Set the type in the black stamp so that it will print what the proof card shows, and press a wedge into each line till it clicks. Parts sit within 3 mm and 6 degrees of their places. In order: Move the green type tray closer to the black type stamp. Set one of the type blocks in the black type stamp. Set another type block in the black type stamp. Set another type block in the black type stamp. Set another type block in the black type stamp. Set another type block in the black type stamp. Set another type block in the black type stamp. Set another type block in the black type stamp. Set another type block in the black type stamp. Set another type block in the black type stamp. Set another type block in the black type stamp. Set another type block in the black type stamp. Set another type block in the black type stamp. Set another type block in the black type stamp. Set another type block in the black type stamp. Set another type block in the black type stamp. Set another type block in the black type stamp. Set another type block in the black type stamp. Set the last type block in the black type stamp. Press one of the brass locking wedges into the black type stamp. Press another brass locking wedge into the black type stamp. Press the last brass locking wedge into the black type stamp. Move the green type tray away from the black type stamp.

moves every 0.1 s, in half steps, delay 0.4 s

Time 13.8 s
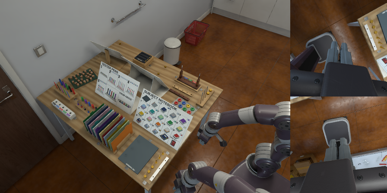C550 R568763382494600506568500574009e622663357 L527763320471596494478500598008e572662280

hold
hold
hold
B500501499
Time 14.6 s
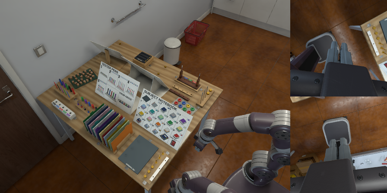C550 R562763374494600506568500574009e616663349 L521763312471596494478500598008e566662272

B505527476
B505533471
B506538467
B507544462
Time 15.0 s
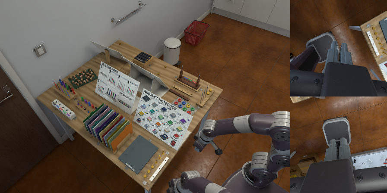C550 R562763374494600506569500572009e614663346 L519763312471596494480500598008e562662270

B508548458
B509552454
B510556451
B511560448
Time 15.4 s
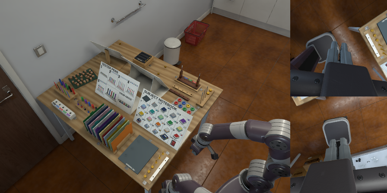C550 R557763369494600506575500566009e608663337 L509763311471596496489500599008e550662266

B511563445
B512567441
B513569439
B513570438
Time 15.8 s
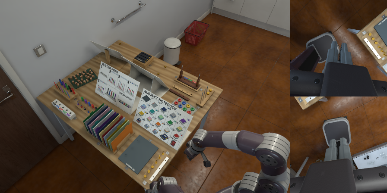C550 R549763362495600507583500556009e595663324 L494763310470596500502500600008e528662261

B514574436
B514575435
B514575434
B514576433
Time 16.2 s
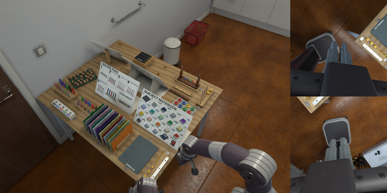C550 R538763354496600508591500541009e577663310 L475763313471596505518500598008e501662259

B515575434
B515575434
B514574435
B514574435
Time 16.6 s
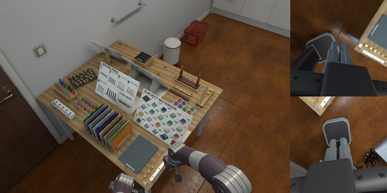C550 R523763349498600509597500523009e554663298 L454763320473596511536500593008e469662262

B514573436
B513569439
B512567442
B512565443
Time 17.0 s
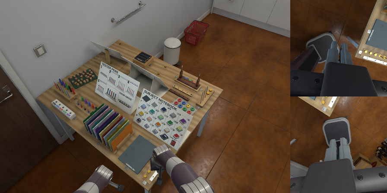C550 R508763346500600509600500505009e529663290 L435763331475596516553500585008e439662271

B511561447
B510558449
B509553453
B508549457
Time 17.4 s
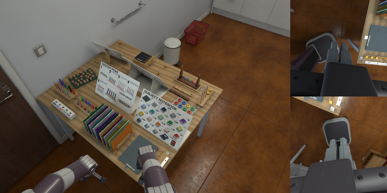C550 R494763346501600509599500487009e504663287 L418763344478596520568500574008e412662285

B508545461
B507540465
B506535469
B504530474
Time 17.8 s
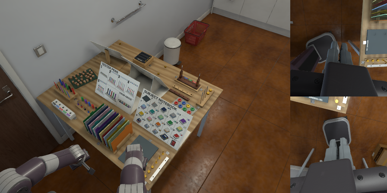C550 R482763348503600508596500472009e483663288 L407763358482596523578500563008e392662299

B503524479
B502518484
B502513489
B501507494
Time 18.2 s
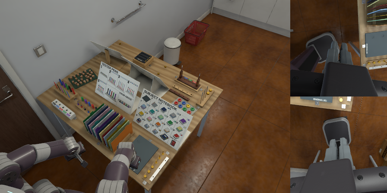C550 R474763351504600508593500462009e469663291 L401763368484596524584500554008e380662312

hold
hold
hold
hold
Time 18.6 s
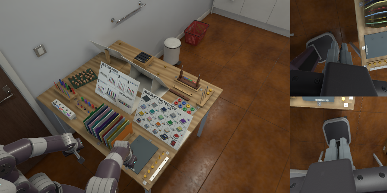C550 R470763352504600508591500458009e462663293 L398763373485596525587500550008e374662318

hold
hold
B501501500
B502504500
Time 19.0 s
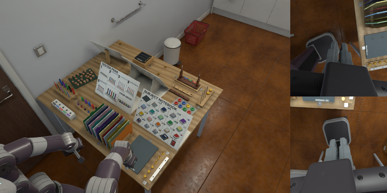C550 R471763352504600508590500457009e462663293 L398763373485596525587500550008e374662318

B505509499
B508515499
B511520498
B513525498
